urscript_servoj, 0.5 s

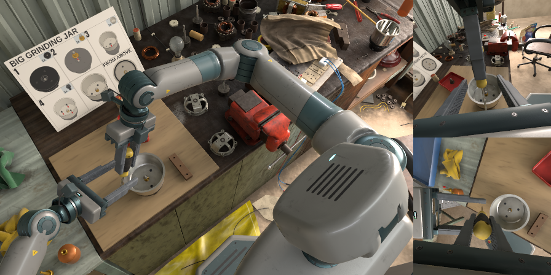R joints 79 14 -72 102 -92 82 -102, 533 119 243, -7 43 -90, 11 -89 -44, 34. L joints 65 64 -76 120 -66 37 -45, 530 138 219, 15 -85 -50, -98 -18 0, 75. Torso joints 699. Base. Camera 109 201 1080, 35 -33 -88, -68 -73 0
servoj([1.3732, 0.2444, -1.2485, 1.7811, -1.6015, 1.4313, -1.7772]) # right
rq_move(188) # right
servoj([1.1290, 1.1245, -1.3185, 2.0983, -1.1447, 0.6411, -0.7931]) # left
rq_move(105) # left
set_torso([0.699])
set_base([0.000, 0.000, 0.0000])

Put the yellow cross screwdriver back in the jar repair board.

servoj([1.3640, 0.2488, -1.2453, 1.7866, -1.6057, 1.4180, -1.8182]) # right
rq_move(255) # right
set_base([0.000, 0.000, -0.0003])
